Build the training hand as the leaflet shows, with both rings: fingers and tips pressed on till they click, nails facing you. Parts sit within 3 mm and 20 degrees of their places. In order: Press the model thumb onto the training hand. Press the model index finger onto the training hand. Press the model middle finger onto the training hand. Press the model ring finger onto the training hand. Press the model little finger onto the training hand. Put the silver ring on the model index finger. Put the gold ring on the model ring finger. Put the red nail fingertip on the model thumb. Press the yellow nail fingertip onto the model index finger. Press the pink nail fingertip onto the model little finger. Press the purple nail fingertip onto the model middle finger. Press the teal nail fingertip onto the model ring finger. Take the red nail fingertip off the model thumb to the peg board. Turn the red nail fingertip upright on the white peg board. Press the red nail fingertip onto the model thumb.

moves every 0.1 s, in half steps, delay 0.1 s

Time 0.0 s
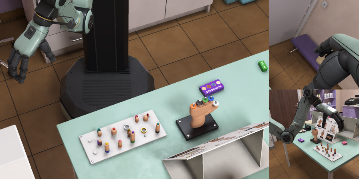C552 R417793496500600492429494430115t519487648i527625649m505626650r484626645e445809572

hold
B504500495
B514500483
B525499468
R495506493 B533499458
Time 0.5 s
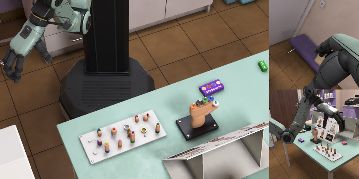C552 R411792495500600491427494432115t519487648i527625649m505626650r484626645e443809570

B536499456
B532499460
B523499470
B510500487
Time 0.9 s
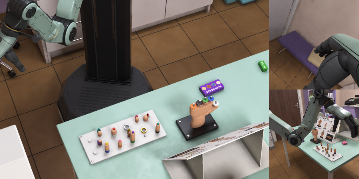C552 R386794486499600492418495443115t519487648i527625649m505626650r484626645e428809557

R506494506
hold
hold
hold
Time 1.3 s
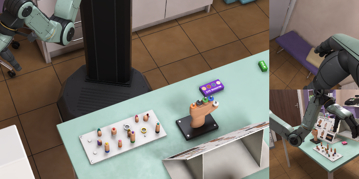C552 R387793488499600492418494443115t519487648i527625649m505626650r484626645e428809556

hold
hold
hold
hold
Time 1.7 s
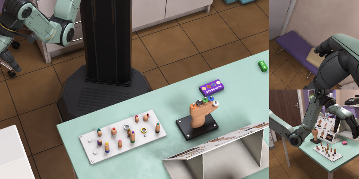C552 R386793487499600492418494443115t519487648i527625649m505626650r484626645e428809556

hold
hold
Ri499500500m500494500r500499500
Ri496500500m500466495r500479501
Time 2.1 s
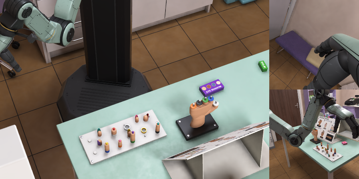C552 R386793487499600492418494443115t519487648i527625649m505626650r484626645e428809557

Ri494500500m501437471r500444487
Ri494500499m502439450r502427452
Rm503464448r503449440
Rm502488468r503479453
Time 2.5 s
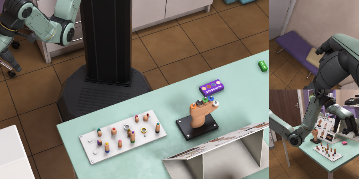C552 R386793487499600492418494443084t519487647i521623649m507558611r485556616e428809557

Rr501497481
Rm500499496r500499492
R502502500t500501500i499500500r500500495
R508512500498494500500t500504501i499497500
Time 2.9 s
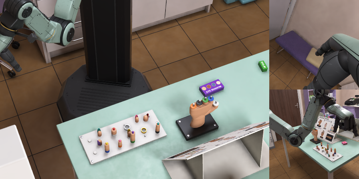C552 R387793487499600492418494443079t520487648i520620650m508552590r486548581e428809557

R518524501494488498500t500508501i500494500
R526532505492484496500t500510501i500491500
R531536510492482496500t500511500i500490499
R539542514494480494500t500510500i500490500
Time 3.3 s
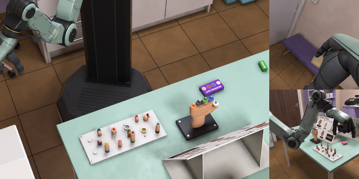C552 R391799487502599488424493435066t520497649i520611650m508552589r487548580e429814561

R547546519494480492500t500511500i500490500
R555550527495478488500t500511500i500490500
R560550533495476486500t500511500i500489500
R564548542495476486500t500511500i500489500
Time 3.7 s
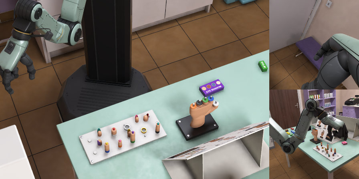C552 R403809492511598485435495424046t520510649i520598650m508552589r487548580e433824571

R569546548497476486500t500510500i500489500
R571542550497476486500t500510500i501489500
R567536550499476486500t500510500i500495500
R561530548499478486500t500510500i500495500
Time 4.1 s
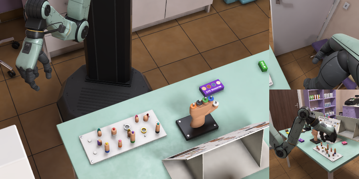C552 R419819503523596484450498413027t520522649i520585650m508552589r487548580e438834585

R557524547499480486500t500500499i500496499
R554520545499482488500t501508498i502486497m500500498r500501498
R550516541499484490500t500501500i500498500m500500501r500501500
R544512537499486490500t500502501m500500501r500500501
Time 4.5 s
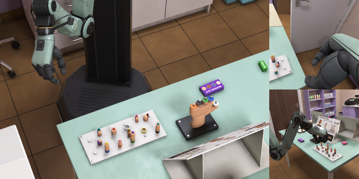C552 R433824514534593487464500407013t520531648i521575649m508552588r487549579e444840599

R540508534498488492500t499500501i499502501r500500501
R534506530498488492500t500510498i501491498m500500497r500500498
R529504526498490492500t500502500i500501500m500501500r500499500
R517502515m500500501r500500501
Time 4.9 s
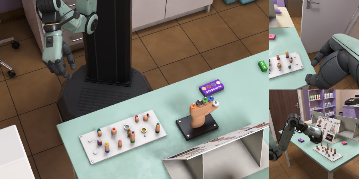C552 R441826521539591488472500404009t520535648i521574649m508552588r487549579e446842605

R506500504500498498500
hold
Rt500499500
Rt500498500i499502500
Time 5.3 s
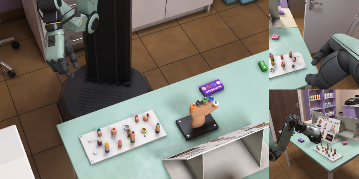C552 R442826522541591489473500404015t520532649i521580650m508552590r487549580e447843607

R506490494
R515480487
R527488478500500502500
R540506468502502504500
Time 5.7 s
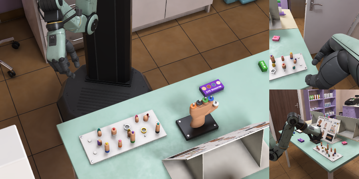C552 R445823520541591489473500404017t519531649i520582650m508552590r487549580e447842604

R552520461503502512500
R557530457505504520500
R559540457507506524500
R559544457509506527500
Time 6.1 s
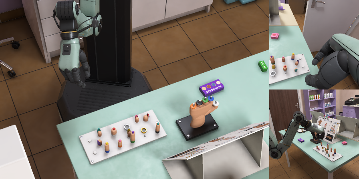C552 R457830510528596492470501404017t520531649i520582650m508552590r487549580e454842600

R559548455508508529500
R561552451508508531500
R561558453510506533500
R559560455510506531500
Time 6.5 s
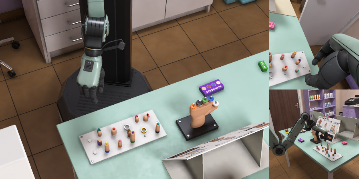C552 R469842500505600500465501406017t520531649i520582650m508552590r487549580e463840595

R554556459508506529500
R546554465507506524500
R538552468505504518500
R532550474503502510500
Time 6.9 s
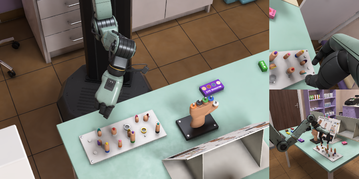C552 R479854492486599506461501408017t520531649i520582650m508552590r487549580e471837590

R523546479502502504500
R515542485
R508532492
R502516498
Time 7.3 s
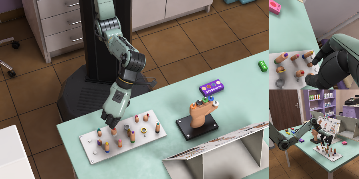C552 R483863489484598508460501408017t520531649i520582650m508552590r487549580e473837589

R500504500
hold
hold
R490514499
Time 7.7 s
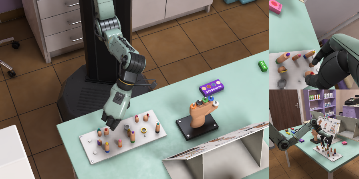C552 R483864489484598507460501408017t520531649i520582650m508552590r487549580e473837589

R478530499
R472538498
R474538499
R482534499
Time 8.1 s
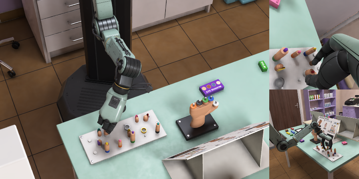C552 R478871488484598508460501408017t520531649i520582650m508552590r487549580e470838592

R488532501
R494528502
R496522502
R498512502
